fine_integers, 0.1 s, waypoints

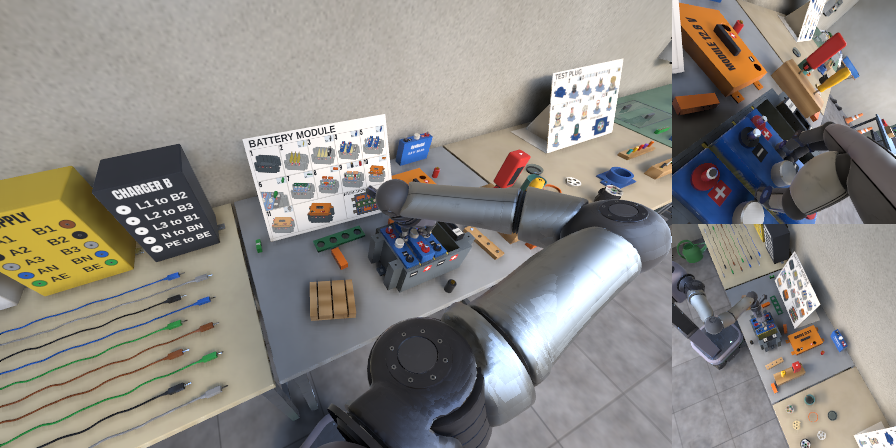R 236 -506 123, 0 -1 -100, -42 -91 1, 31, tips 13 17 105, 20 61 106, 6 60 106, -8 37 46. Base. Head -48 49. Camera 102 -62 644, 44 -49 -75, -75 -66 0
23564,-50603,12346,30606,-6773,-9,3069,1313,1717,10460,1963,6061,10553,569,6032,10569,-825,3657,4650,0,0,0,-8444,8466

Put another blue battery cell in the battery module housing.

23634,-50573,12347,30558,-6748,135,1479,1360,3068,10159,1869,5358,10401,565,5430,10420,-823,3662,4640,15,44,-1,-8421,8453
